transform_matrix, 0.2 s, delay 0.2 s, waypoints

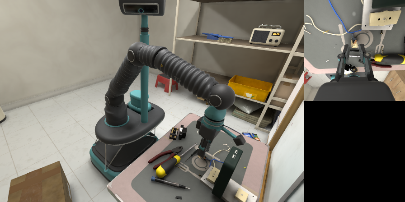R 124 639 40, 0 -2 -100, 100 -5 0, 28. Camera 564 737 477, -67 -55 -49, -65 76 3
matrix: 0.050 0.999 -0.002 0.124 0.999 -0.050 -0.018 0.639 -0.019 -0.001 -1.000 0.040; gripper: 0.028

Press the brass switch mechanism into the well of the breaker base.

matrix: 0.056 0.998 -0.002 0.126 0.998 -0.056 -0.002 0.643 -0.002 -0.001 -1.000 0.027
